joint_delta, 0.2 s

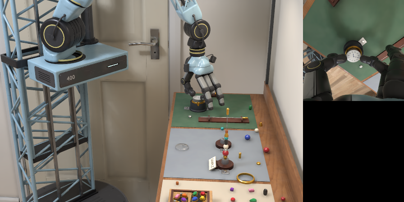R joints -26 30 18 125 -25 25 69, 464 340 51, 4 0 -100, 99 -9 4, 34, tips 0 -30 158, 30 100 173, 0 28 160, -30 100 173. Torso joints 522. Camera 1590 -971 765, -67 63 -39, 69 72 -2

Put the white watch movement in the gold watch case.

R496505494501496493503485t500504498i500500500m500496498r500500500
